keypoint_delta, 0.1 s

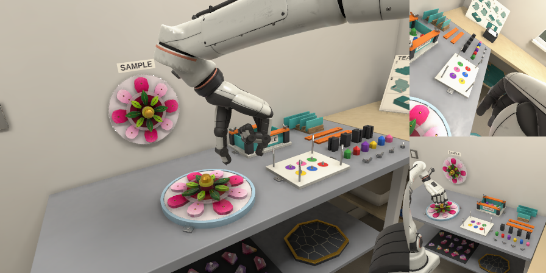R 68 261 565, -1 100 1, 94 1 33, 43, tips 22 22 175, 21 112 176, 9 62 105, -14 57 93, -31 55 84. Base. Camera 426, -4 34 94, 99 11 0

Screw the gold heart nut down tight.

R503501499498500496507499498t500500499i500501500m500500500r500500501l500500500 B500500500
